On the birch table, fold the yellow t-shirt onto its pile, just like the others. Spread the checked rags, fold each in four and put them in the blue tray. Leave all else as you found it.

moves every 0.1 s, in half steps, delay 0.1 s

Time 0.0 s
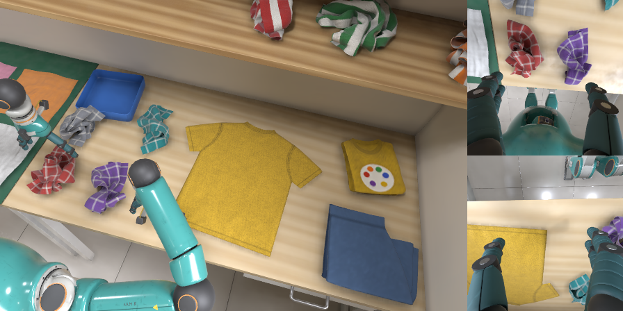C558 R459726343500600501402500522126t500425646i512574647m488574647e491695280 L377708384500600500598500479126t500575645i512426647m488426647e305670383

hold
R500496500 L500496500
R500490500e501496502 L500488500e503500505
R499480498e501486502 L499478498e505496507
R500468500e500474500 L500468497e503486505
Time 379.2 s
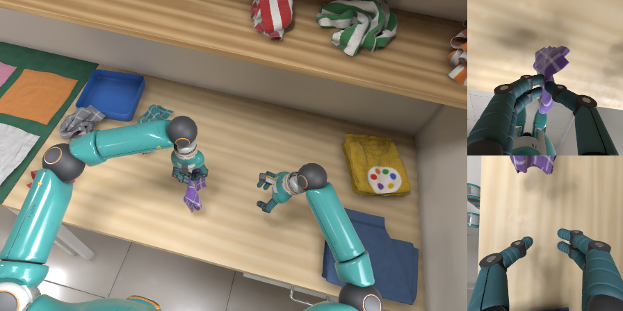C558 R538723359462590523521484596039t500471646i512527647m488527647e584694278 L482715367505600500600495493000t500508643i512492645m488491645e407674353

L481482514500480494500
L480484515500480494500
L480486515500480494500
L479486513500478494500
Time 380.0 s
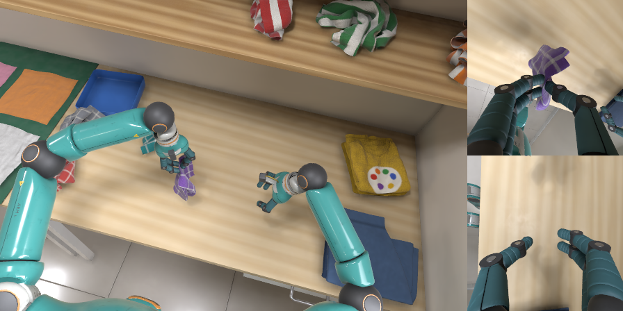C558 R538723359462590523521484596039t500471646i512527647m488527647e584694278 L474709373514599503597486522000t500507643i512492645m488491645e396673353

L471494515502476493500
L469492516502474493500
L469492516504474492500
L468494517504474494500
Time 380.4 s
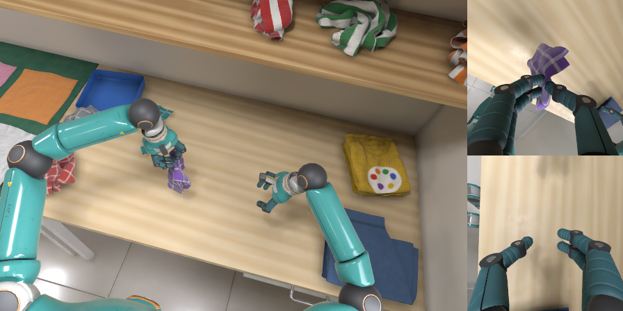C558 R538723359462590523521484596039t500471646i512527647m488527647e584694278 L467707377519598508589480542000t500507643i512492645m488491645e386673353

L466494517504472494500
L466494517506472494500
L465494515508472493500
L464496513506472494500
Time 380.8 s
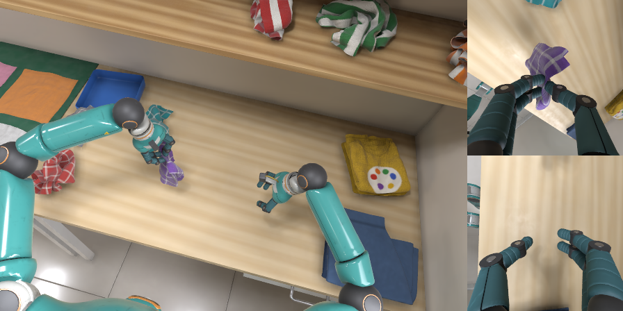C558 R538723359462590523521484596039t500471646i512527647m488527647e584694278 L460706381521596516577473558000t500507643i512492645m488491645e378673351

L465496515506472494500
L465496515508472493500
L465496515509472495500
L464498513509472495500
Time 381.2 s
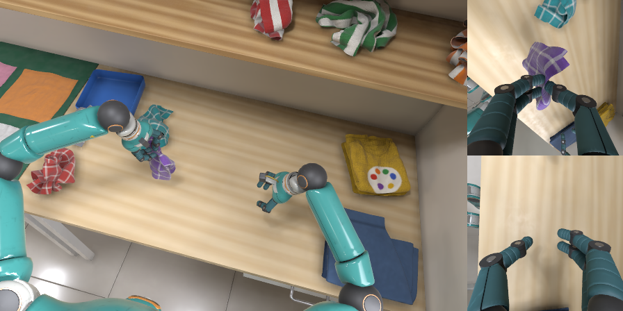C558 R538723359462590523521484596039t500471646i512527647m488527647e584694278 L452705384521594526562466571000t500507643i512492645m488491645e370672349

L466498513509472495500
L466498513507474496500
L466498513507474496500
L468498512507476496500
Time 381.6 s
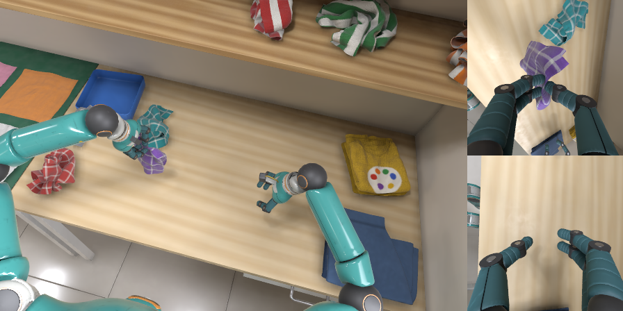C558 R538723359462590523521484596039t500471646i512527647m488527647e584694278 L445704388519592536545460580000t500507643i512492645m488491645e364672346

L470500512507476496500
L472500511507478496500
L474500510508480498500e479492488
L477500507506482498500
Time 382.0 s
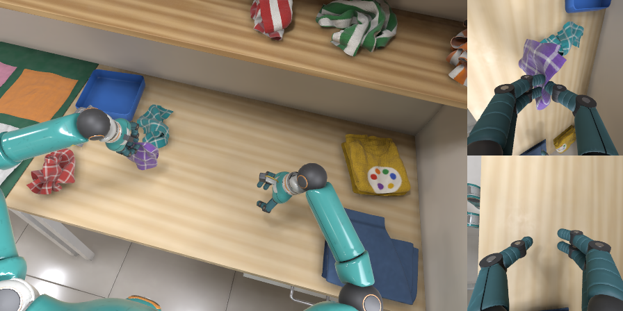C558 R538723359462590523521484596039t500471646i512527647m488527647e584694278 L438704390515589544529454584000t500507643i512492645m488491645e360672344

L481498506506484498500
L483500505504488499500
L489500506502492499500
hold
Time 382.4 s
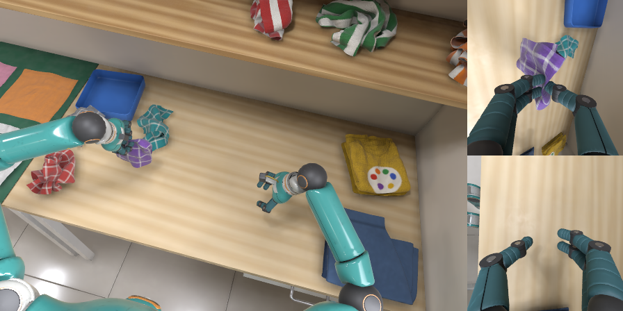C558 R538723359462590523521484596039t500471646i512527647m488527647e584694278 L434704392511587548520451585000t500507643i512492645m488491645e358671343

hold
hold
hold
hold
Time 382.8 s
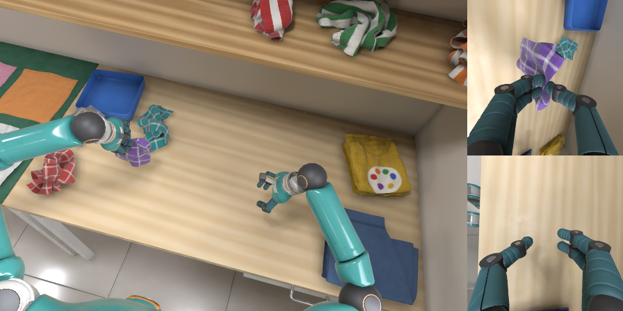C558 R538723359462590523521484596039t500471646i512527647m488527647e584694278 L434704392511587548519451585000t500507643i512492645m488491645e358671343

B502503500
B505507500
B509512500
B513517500
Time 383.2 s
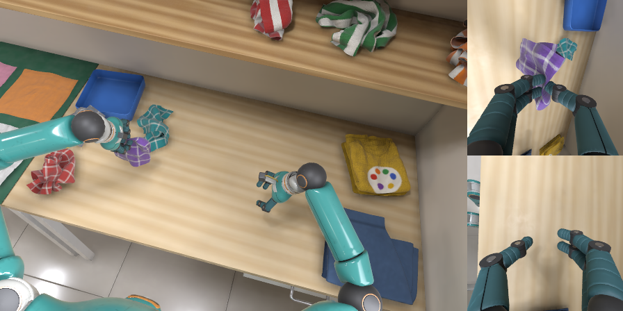C558 R537723360462589524521484596039t500471646i512527647m488527647e582694280 L432704394511587548519451585000t500507643i512492645m488491645e356671345

B516522500
B519526500
B522530500
B524533500
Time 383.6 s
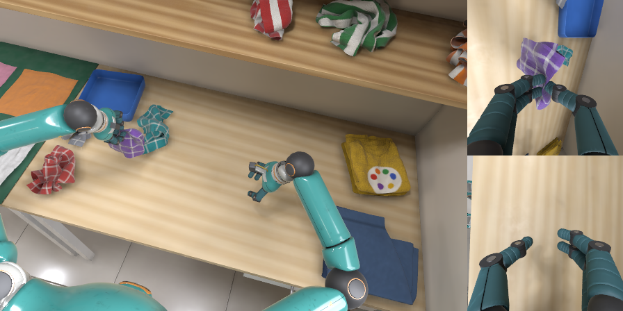C558 R529723370462589524521484596039t500471646i512527647m488527647e573694291 L425704403511587548519451585000t500507643i512492645m488491645e347671356

B526535500
B527536500
L500500500 B527536500
B527536500
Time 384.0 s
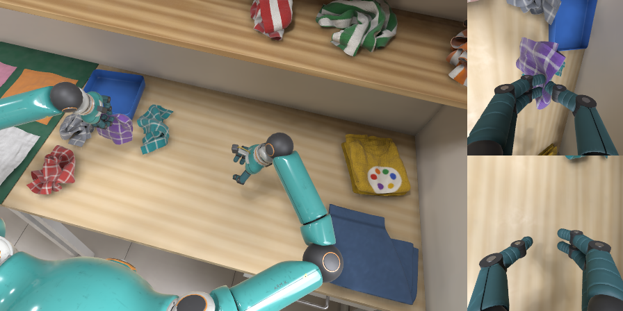C558 R517723385462590523521484596039t500471646i512527647m488527647e561694306 L412704418511587548519451585000t500507643i512492645m488491645e335671371

B526535500
B525534500
B523531500
L501500497502500499500 B521528500
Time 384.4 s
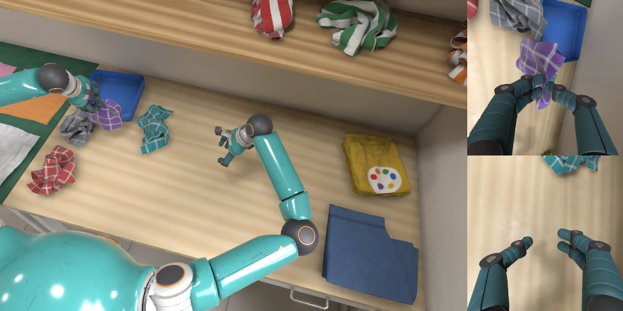C558 R505723400462590523521484596039t500471646i512527647m488527647e550694320 L400704433511587548519451585000t500507643i512492645m488491645e323671385

B518525500
B515521500
B512516500
L502498499 B508510500
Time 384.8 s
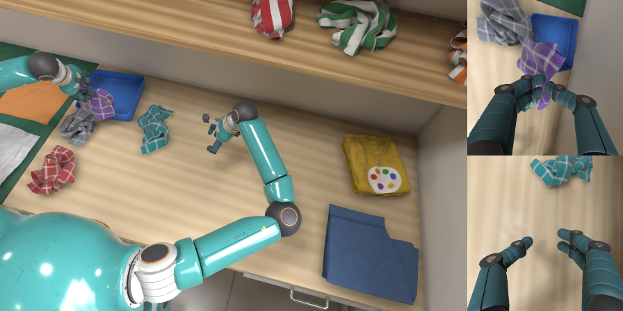C558 R496723409462590523521484596039t500471646i512527647m488527647e542694329 L392704443511587549519450585000t500507643i512492645m488491645e316671394

B504505500
hold
hold
hold
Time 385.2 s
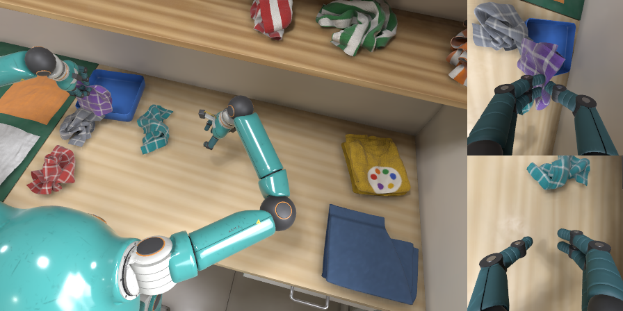C558 R495723411462590523521484596039t500471646i512527647m488527647e541694331 L391704445511587549519450585000t500507643i512492645m488491645e315671395

hold
hold
hold
hold
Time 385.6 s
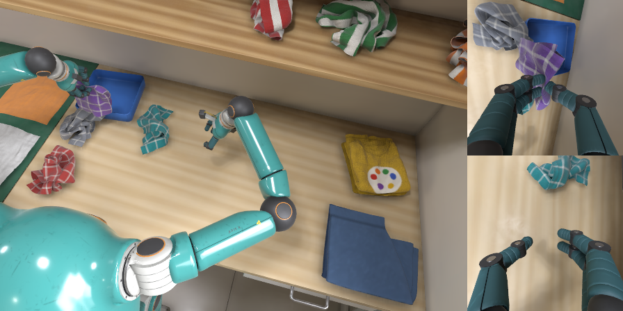C558 R495723411462590523521484596039t500471646i512527647m488527647e541694330 L391704445511587549519450585000t500507643i512492645m488491645e315671395

hold
hold
hold
hold
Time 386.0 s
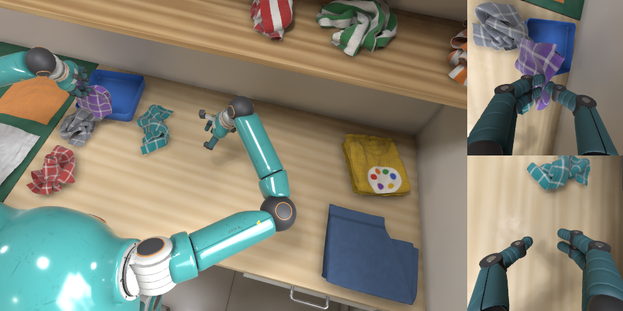C558 R495723411462590523521484596039t500471646i512527647m488527647e541694331 L391704445511587549519450585000t500507643i512492645m488491645e315671395

hold
hold
hold
hold
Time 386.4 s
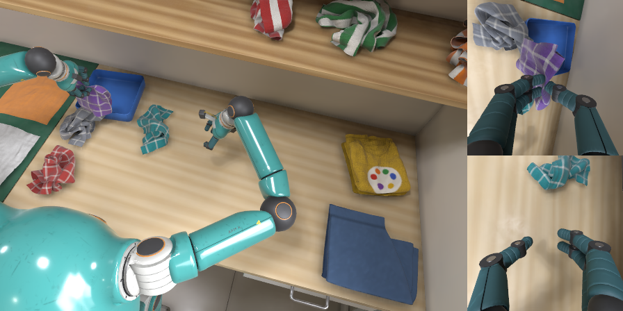C558 R495723411462590523521484596039t500471646i512527647m488527647e541694331 L391704445511587549519450585000t500507643i512492645m488491645e315671395

hold
hold
hold
hold
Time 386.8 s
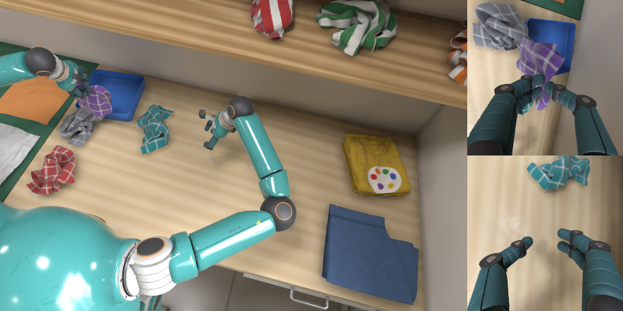C558 R495723411462590523521484596039t500471646i512527647m488527647e541694331 L391704445511587549519450585000t500507643i512492645m488491645e315671395

hold
hold
hold
hold
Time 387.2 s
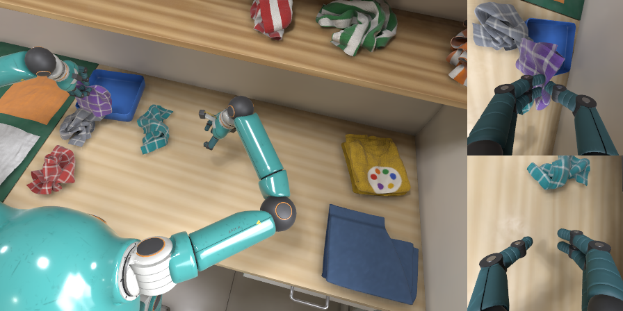C558 R495723411462590523521484596039t500471646i512527647m488527647e541694331 L391704445511587549519450585000t500507643i512492645m488491645e315671395

hold
hold
hold
hold
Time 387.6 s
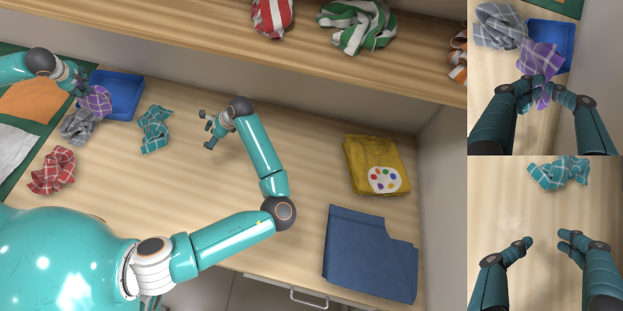C558 R495723411462590523521484596039t500471646i512527647m488527647e541694331 L391704445511587549519450585000t500507643i512492645m488491645e315671395

hold
hold
L500502506502498499500
L498504513506498498500
L497506518508498499500
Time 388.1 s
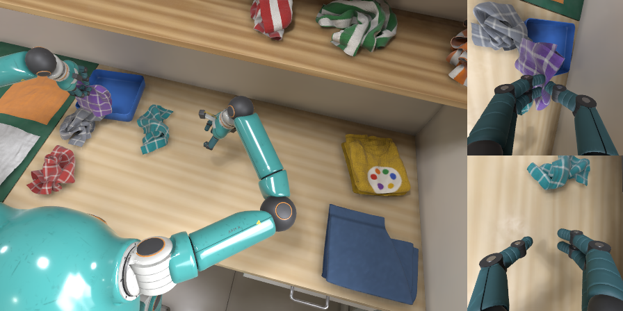C558 R495723411462590523521484596039t500471646i512527647m488527647e541694331 L391705446511586550518448584000t500507643i512492645m488491645e315672395

L498504520508498499500
L498506521508496499500
L497508524510496497500
L498508526510496497500
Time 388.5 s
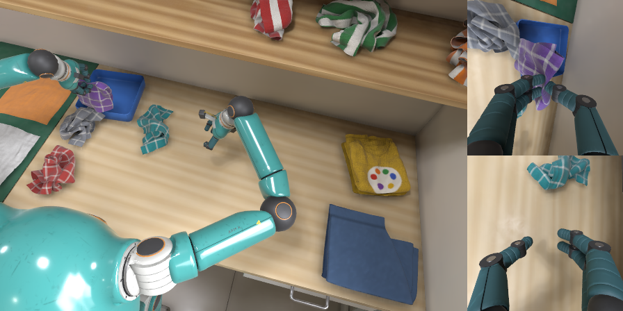C558 R495723411462590523521484596039t500471646i512527647m488527647e541694331 L391706451511582556515443581000t500507643i512492645m488491645e314673395

L498506526510496499500
L500506527510498499500
L501508529510498499500
L500508532510498499500
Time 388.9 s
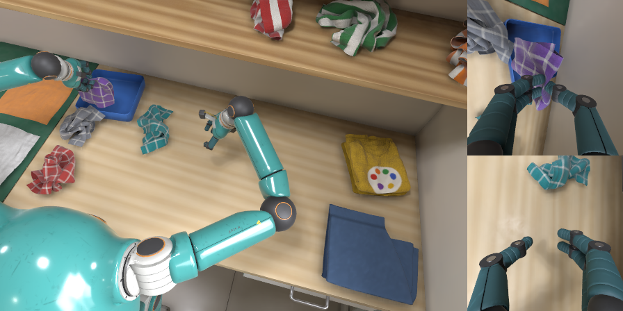C558 R495723411462590523521484596039t500471646i512527647m488527647e541694331 L390707457510578562513437577000t500507643i512492645m488491645e315675396

L502508533510496499500
L503506535510498497500
L503508537508498498500
L504508539508498499500
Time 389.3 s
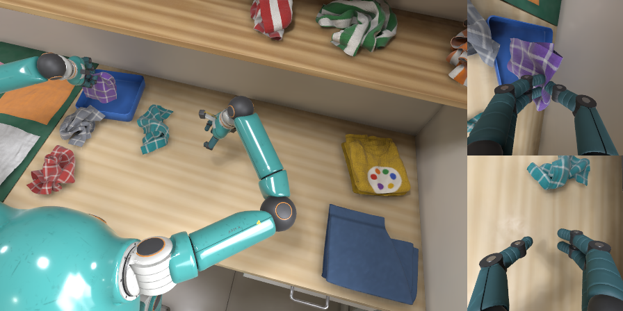C558 R495723411462590523521484596039t500471646i512527647m488527647e541694331 L391709465510573567511432573000t500507643i512492645m488491645e316677397

L506506538510500499500
L506506540510500499500
L505506542510500499500
L507508542508500499500e515506508
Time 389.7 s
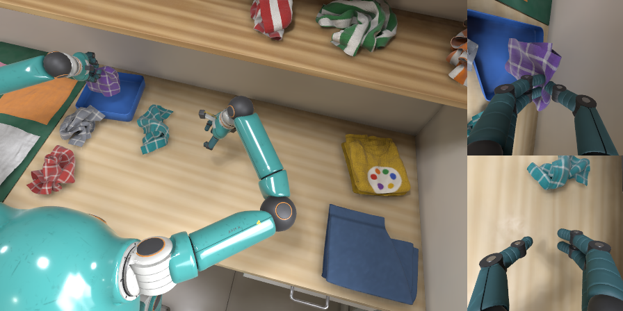C558 R495723411462590523521484596039t500471646i512527647m488527647e541694331 L392710474510569572510427568000t500507643i512492645m488491645e319680399

L507508542508500498500e515506508
L507508542e518508509
L507512542e522508510
L506510546
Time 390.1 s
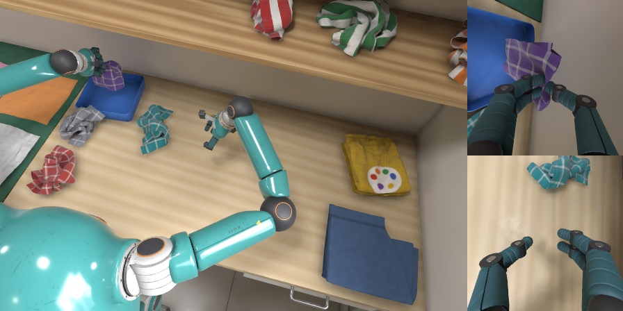C558 R495723411462590523521484596039t500471646i512527647m488527647e541694331 L394712483511566574509425566000t500507643i512492645m488491645e323681401

L507514548
L507522548
L509518548
L507520542501500502500
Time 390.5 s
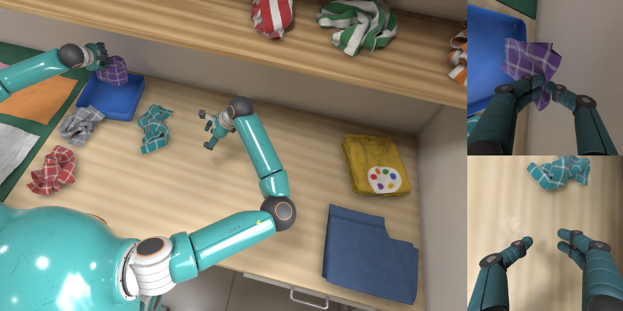C558 R495723411462590523521484596039t500471646i512527647m488527647e541694330 L395716494511566574509425566000t500507643i512492645m488491645e331684404

L505522534498500501500
L503524524
L503528516498500501500
L501532510496500501500
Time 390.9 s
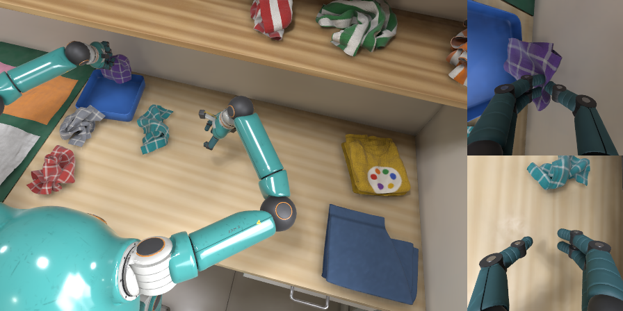C558 R495723411462590523521484596039t500471646i512527647m488527647e541694330 L396721500511567573510426567000t500507643i512492645m488491645e336687405

L500534506494500502500
L499534498494500502500
L499530492494500500500
L498528482492500501500
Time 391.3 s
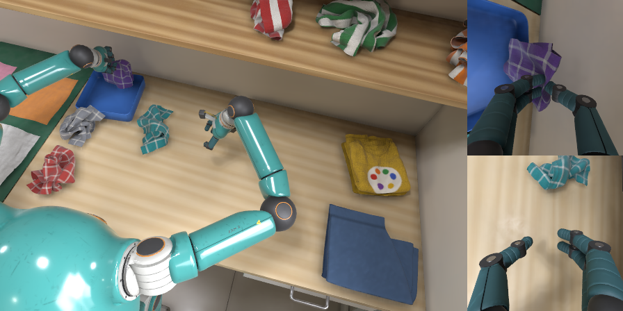C558 R495723411462590523521484596039t500471646i512527647m488527647e541694330 L396728500510571570510429570000t500507643i512492645m488491645e337689406

L496526474488500502500
L495528470488500502500
L495528472488500502500
L495530472486500502500
